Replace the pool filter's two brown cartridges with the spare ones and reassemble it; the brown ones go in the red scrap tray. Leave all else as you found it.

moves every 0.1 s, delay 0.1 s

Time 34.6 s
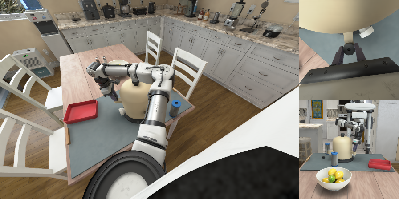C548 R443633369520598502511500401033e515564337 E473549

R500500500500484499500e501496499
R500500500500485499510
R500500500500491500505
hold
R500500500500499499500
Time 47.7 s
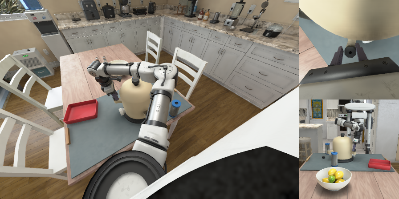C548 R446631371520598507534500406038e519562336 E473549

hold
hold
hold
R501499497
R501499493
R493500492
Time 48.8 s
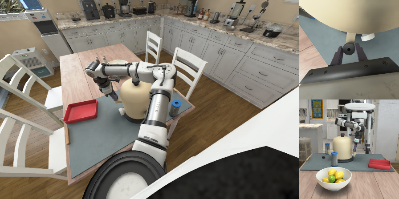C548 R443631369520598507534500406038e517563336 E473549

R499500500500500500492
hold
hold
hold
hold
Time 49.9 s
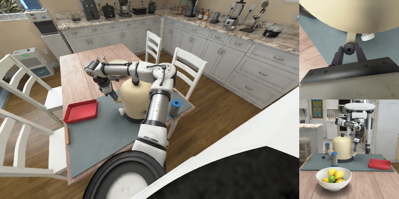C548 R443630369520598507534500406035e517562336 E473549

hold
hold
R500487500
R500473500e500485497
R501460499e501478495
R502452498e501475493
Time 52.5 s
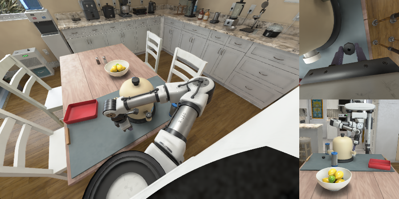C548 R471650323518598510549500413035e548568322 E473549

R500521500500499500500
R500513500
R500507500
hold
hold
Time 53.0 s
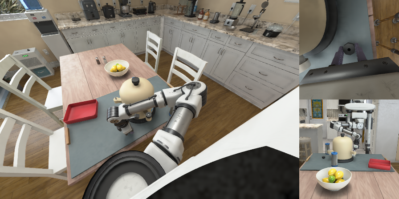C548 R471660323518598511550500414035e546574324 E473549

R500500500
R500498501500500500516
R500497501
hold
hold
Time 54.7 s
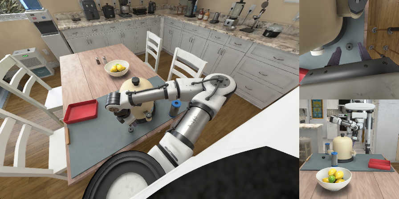C548 R477635326515598515569500428051e555559314 E473549

R517482506500481500500
R516484506500482499500
R516486507500482499500
R516487507500482500500
R516487506500482500500e517500472
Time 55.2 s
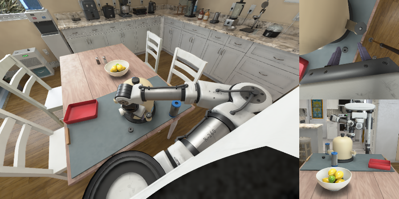C548 R486626329509598519590500456051e567557299 E473549

R516487505500482499500
R516487506500482499500
R516487506500482500500
R516487506500481500500
R515490505500482500500
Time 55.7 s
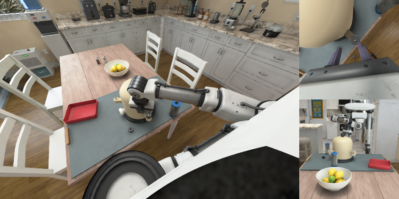C548 R495618332502598521599500489051e575558285 E473549

R513500505500484500500e508508482
R511511504500486499500e507511487
R507521502500492499500e504515495
R503525501e503514499
R500517500
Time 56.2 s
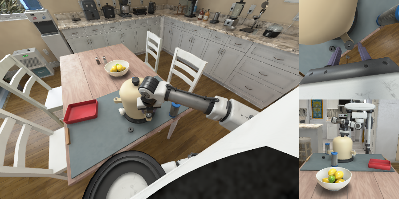C548 R500623334498598521599500512051e579565277 E473549

R499506500500500500500
hold
hold
R500506500
R499513499
R499515499500501500500
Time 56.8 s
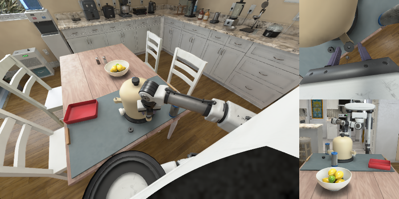C548 R500627335498598521599500512051e580568277 E473549

R499514500
R499509500
hold
hold
R500499500500500500479
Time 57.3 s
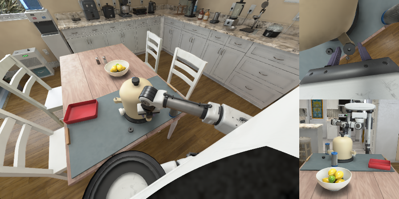C548 R499632334498598521599500511051e580571278 E473549

hold
R500500500
hold
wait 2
R499500500500499500495
R499500500500493500500
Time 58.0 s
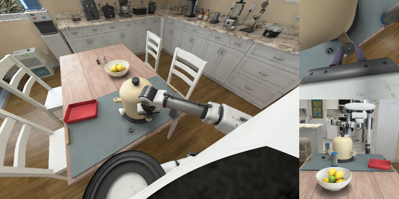C548 R500632334498598521599500511033e580570278 E473549

R499500500500487500500
R499500500500484500500
R499500500500484500510
R499500500500490500505
hold
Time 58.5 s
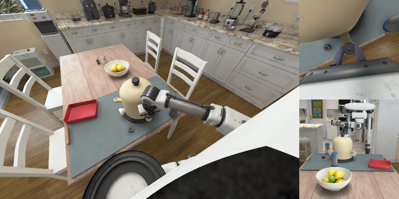C548 R499632334494598520595500532033e581572276 E473549

hold
hold
hold
hold
hold
R506499492
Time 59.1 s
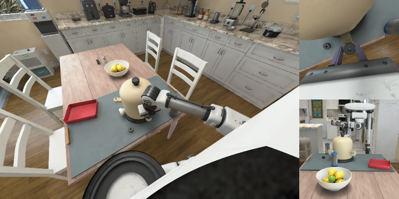C548 R499632334493598520594500535038e581572275 E473549

R510498485e505496478
R505499487
R497500495
R492500507
R492500517
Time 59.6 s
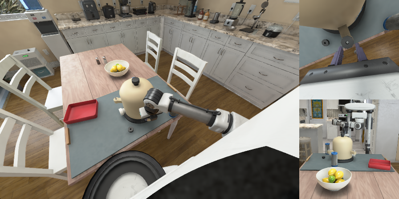C548 R501632330493598520594500534038e582571270 E473549

R491499521
R492500520
R497500514
R504499505
R508499493
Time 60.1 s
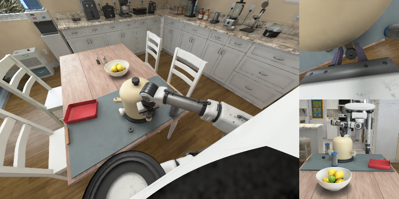C548 R498632339493598520594500535038e579571280 E473549

R508500484
R509500480
R509500480e505498478
R504500486e503495487
R497500494
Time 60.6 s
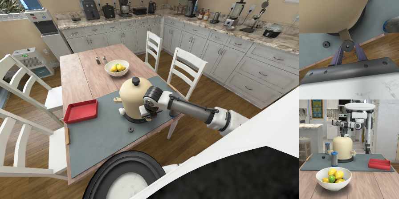C548 R501632331492598520594500535038e582572271 E473549

R492501507
R492500516
R492500520
R492500520
R497500514
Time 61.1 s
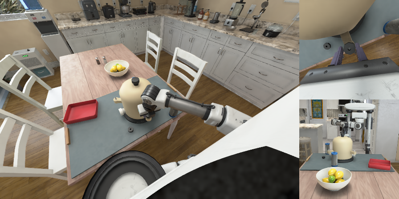C548 R499631335493598520594499534038e580571277 E473549

R504500506
R508500493
R508500484
R509500479
R509500480e505497478
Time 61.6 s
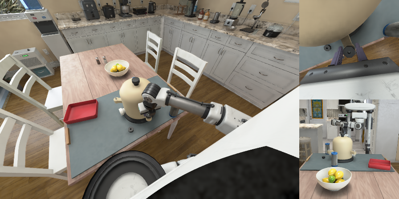C548 R500631336492598520594500534039e581572275 E473549

R504500486
R497500494
R493500506
R492500516
R492500521
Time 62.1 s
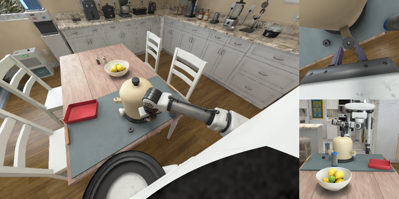C548 R500632331493598520594500534038e581571272 E473549

R492500520
R497500514
R504500506
R508500493
R508500484
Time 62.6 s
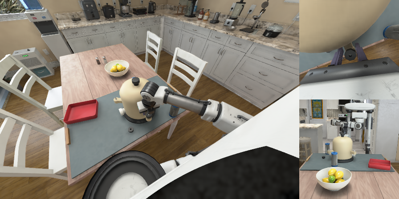C548 R498632339493598520594500535038e579571279 E473549

R509500479e506497477
R509500480
R504500486
R497500494
R493500506
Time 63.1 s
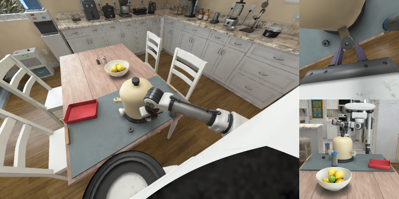C548 R501632330492598520594500534038e582571270 E473549

R492500516
R492500521
R492500520
R497500514
R504499505
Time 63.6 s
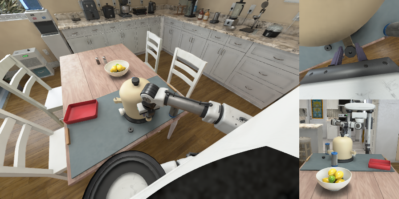C548 R498632337493598520594500534038e579571279 E473549

R508499493
R508500484e506498480
R509500480e506496477
R509500480
R504500486
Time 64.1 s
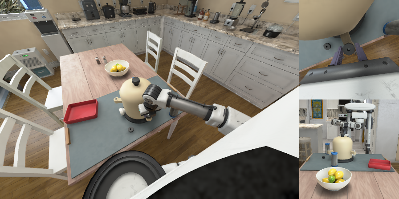C548 R500631334492598520594500535038e581571273 E473549

R497500494
R493500506
R492500516
R492500520
R492500519
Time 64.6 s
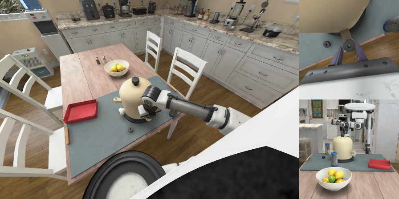C548 R499631333493598520594500534038e581570275 E473549

R493500512
hold
hold
R500500500
hold
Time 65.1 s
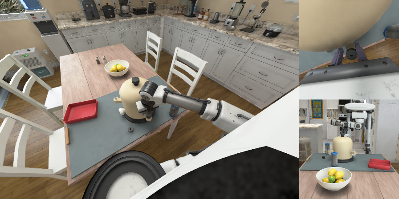C548 R497631339493598520594500535038e579570281 E473549

R503501501
R507501501
R509500494
R508500484
R509500479e506498478
R509500480e505495478
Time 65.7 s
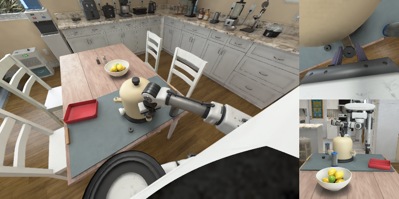C548 R500631336492598520594500535039e581571275 E473549

R504500487e502498489
R497500494e500500501
R492500506e497499514
R492500516e494497521
R492499521
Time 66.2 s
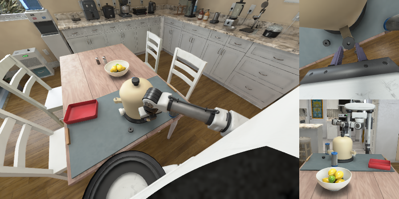C548 R500631331493598520594500534038e581571272 E473549

R492500520
R497500514
R504500506
R508499493
R508499484
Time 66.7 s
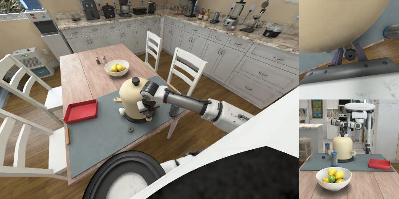C548 R498631339493598520594500535038e579570279 E473549

R509500479
R509500480
R504500486
R497500495
R493500506
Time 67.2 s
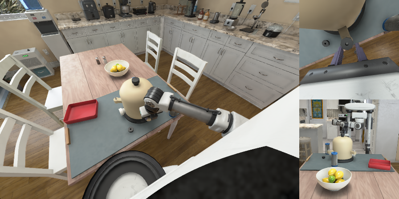C548 R501631330492598520594500534038e582572270 E473549

R492500516e494496521
R492500520e492495523
R492500520
R497500514
R504500505
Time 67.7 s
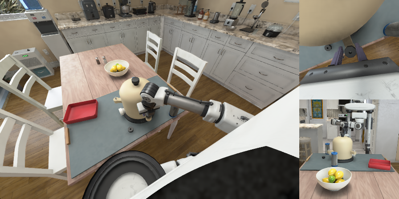C548 R498631337493598520594500534038e579570279 E473549

R508500493
R508500484
R509500479
R509500480
R504500486
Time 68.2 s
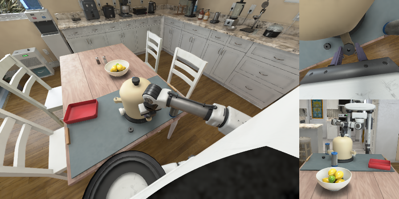C548 R500631334492598520594500535038e581571273 E473549

R497500494
R493500506
R492500516
R491500521e493497524
R492500520e493497521
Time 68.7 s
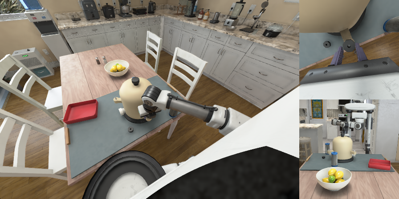C548 R499631333493598520594500534038e581571275 E473549

R497500514
R504500506
R508500493
R508499484
R509500479
